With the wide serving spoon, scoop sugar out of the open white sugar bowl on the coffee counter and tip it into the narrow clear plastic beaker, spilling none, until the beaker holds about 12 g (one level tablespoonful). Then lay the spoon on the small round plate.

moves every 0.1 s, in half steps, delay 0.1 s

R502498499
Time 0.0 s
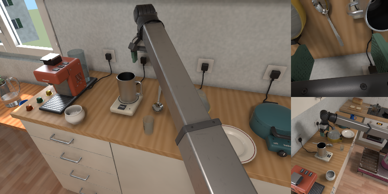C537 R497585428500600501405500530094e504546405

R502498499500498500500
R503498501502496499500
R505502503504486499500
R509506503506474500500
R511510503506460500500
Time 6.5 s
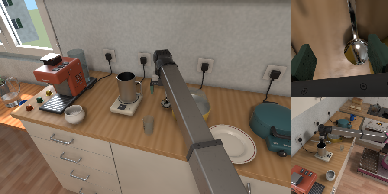C537 R517634438500600495599500488084e521591416

R540500519
R530506514500498500500
R515508508
R507504502
hold
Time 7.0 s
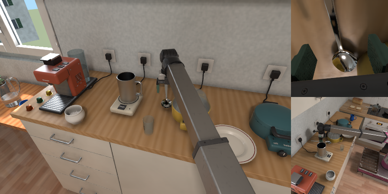C537 R524636442499600495599500490084e528592421

R502498499
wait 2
R502500499498498501460
R501504497494498502460
R501512496488498502460
R500518494484498501474
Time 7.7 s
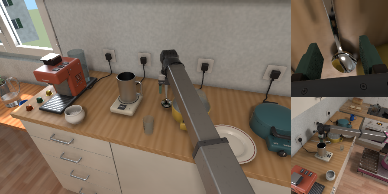C537 R524637442499600492600500491046e529593421

R500522494482498502500
R502520493484500501500
R503516495486500502500
R501512496490498501500
R501506497
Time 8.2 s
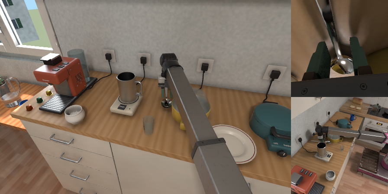C537 R524642440498598479600500492034e529599427

R502502499498500501500
hold
hold
hold
R502496499500500500466
hold
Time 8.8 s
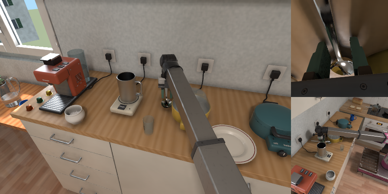C537 R524644440498597476600500492034e529600428

hold
hold
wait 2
R502494499
R500486500
R497470497506502500500
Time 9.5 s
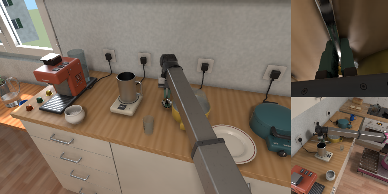C537 R524643440498597476600500492009e529600428

R494454494514506498500
R487432485526514496500
R478414478534518495500
R471406467538520494500
R464410461537522492500
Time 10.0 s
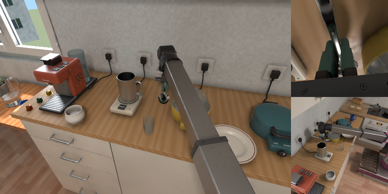C537 R520627437500600496598500482009e525587417

R457414457537522490500
R450416455537522490500
R444424457534522489500
R435428456534520487500
R428438458531518486500
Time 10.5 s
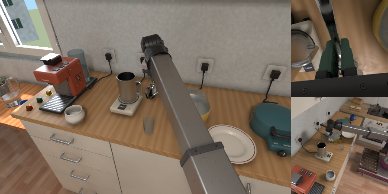C537 R506606426511595528593500462009e510568391

R422444460529516486500
R415452464527516487500
R409458466527514485500
R406464469525512486500
R403470472523512486500
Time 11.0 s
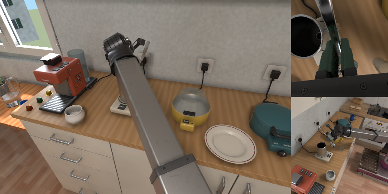C537 R484594416529582549586500449009e482562372

R400478477523510486500
R399486480522508484500
R400492482520506485500
R396496485519506488500
R396502489519506488500
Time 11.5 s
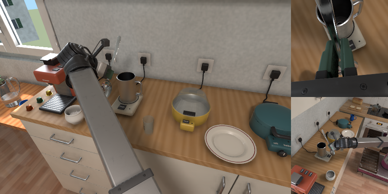C537 R457590410543566561582500443009e451565361

R396506491519504486500
R398512490519504486500
R401518492519504486500
R405524492519502486500
R413526492519502486500
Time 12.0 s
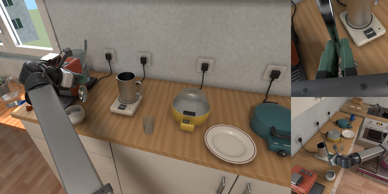C537 R429594407554549569579500439009e420575355

R434524492517504488500
R453520492514504491500
R477514493508502493500
R488506495
R499498498502500499500
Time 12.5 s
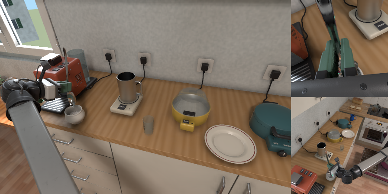C537 R415600405559535573578500437009e402588352

hold
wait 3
R503496501
hold
hold
hold
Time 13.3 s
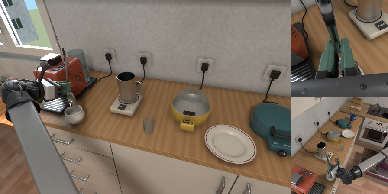C537 R415600406559534573578500437009e402588351

R504510501
R507524502
R507536502
R507544502
R506546500
R504540501498500501500
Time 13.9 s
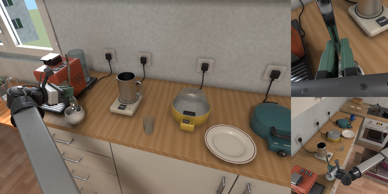C537 R416607406559534573578500437009e403595352

R502530499
R502526499495500504500
R505520503487500512500
R509514510477500520500
R512510513472500524500
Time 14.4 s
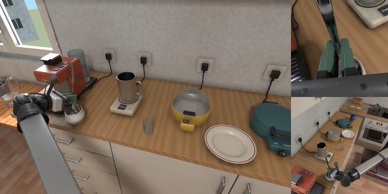C537 R416616406558540571578500437009e404601353

R512510513470500524500
R512512513470500524500
R512512511470500524500
R511514509470500524500
R511514509471500522500
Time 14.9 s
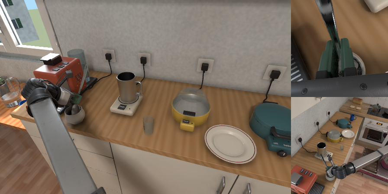C537 R419620409546569557578500437009e412592362

R509512508475500521500
R506510505478500517500
R506506505480500517500
R506502505480500517500
R506496505480500517500
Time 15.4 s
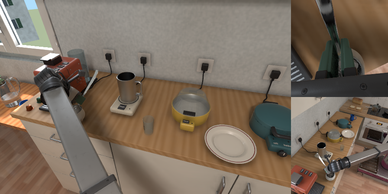C537 R420624411532586539578500437009e419587372

R506492505481500514500
R506490506485500511500
R509488508488500510500
R509486510490500509500
R510484512492500507500
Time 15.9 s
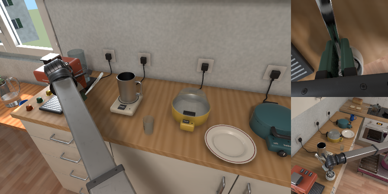C537 R422623413521594525578500437009e425583380

R510488512490500507500
R512492511487502511500
R512498511482502516500
R511502509478500517500
R509506508477500520500
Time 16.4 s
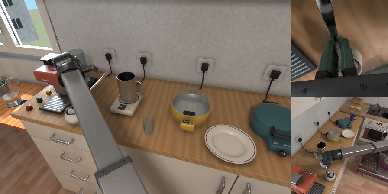C537 R424622416512598514577500437009e431579388

R509508508475500521500
R508508506473500521500
R503508501471500522500
R502506499472500524500
R502502499474500523500
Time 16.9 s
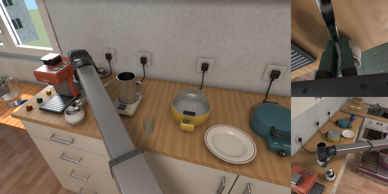C537 R425625417493599491578500437009e440582400

R499496496475500521500
R498494494475500521500
R499492496478500517500
R499492498483500514500
R499494498
